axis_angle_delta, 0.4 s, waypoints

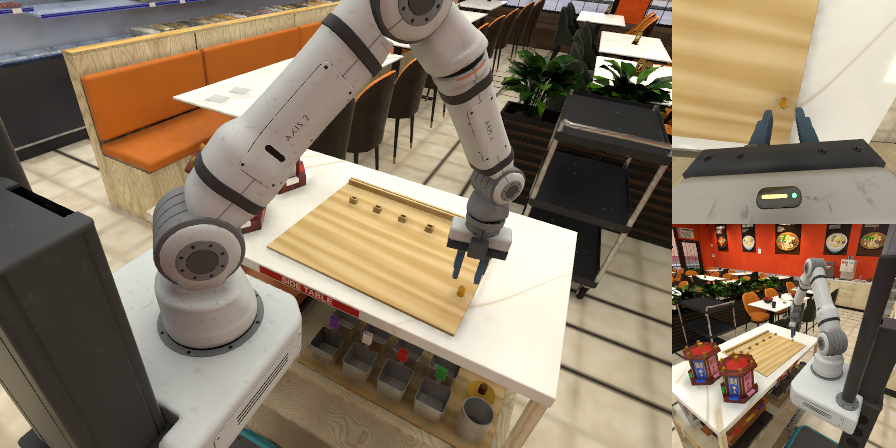R 440 -335 969, 0 0 -100, 17 -99 0, 32. Base. Camera -255 -366 1528, 73 36 -58, 48 -88 6

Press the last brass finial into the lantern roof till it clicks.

position: 0.2 0.1 -2.6; rotation: 0.43 -0.88 -0.20 0.2
base: 0.0 0.0 0.0
